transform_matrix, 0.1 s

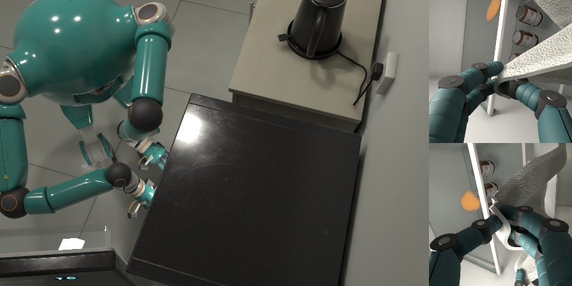R 563 17 611, 40 33 -86, -67 -54 -52, 0, tips 0 -6 142, 12 7 145, -12 5 144. L 458 118 565, 80 39 -45, -28 -41 -87, 0, tips 0 7 146, 12 -5 147, -12 -5 147. Camera 1015 -43 1984, -39 21 -90, 48 88 0
right matrix: 0.629 -0.667 0.399 0.563 -0.777 -0.535 0.331 0.017 -0.007 -0.518 -0.855 0.611; gripper: 0.000; thumb: 0.000 -0.006 0.142; index: 0.012 0.007 0.145; middle: -0.012 0.005 0.144
left matrix: 0.525 -0.285 0.802 0.458 -0.822 -0.412 0.392 0.118 0.219 -0.866 -0.451 0.565; gripper: 0.000; thumb: 0.000 0.007 0.146; index: 0.012 -0.005 0.147; middle: -0.012 -0.005 0.147

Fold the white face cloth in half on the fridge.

right thumb: 0.000 0.016 0.129; index: 0.012 -0.013 0.134; middle: -0.012 -0.014 0.135
left matrix: 0.525 -0.284 0.802 0.458 -0.822 -0.412 0.392 0.118 0.219 -0.866 -0.450 0.565; thumb: 0.000 -0.025 0.124; index: 0.012 0.021 0.132; middle: -0.012 0.021 0.132
